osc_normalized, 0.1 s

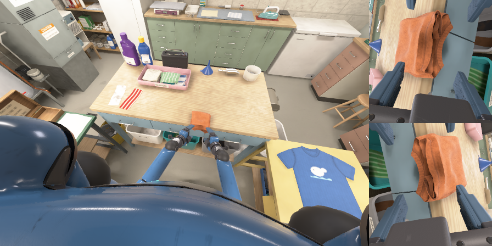R 506 -57 32, 79 38 -48, 52 0 85, 80. L 506 55 32, 79 -38 -48, -53 -1 -85, 80. Base. Camera 97 15 803, 52 11 -85, 21 -98 0

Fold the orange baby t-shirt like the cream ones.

[0.012, 0.002, -0.032, 0.007, -0.025, -0.002, -0.70, 0.008, -0.002, -0.031, 0.006, -0.032, -0.005, -0.71, 0.000, 0.000, 0.000]
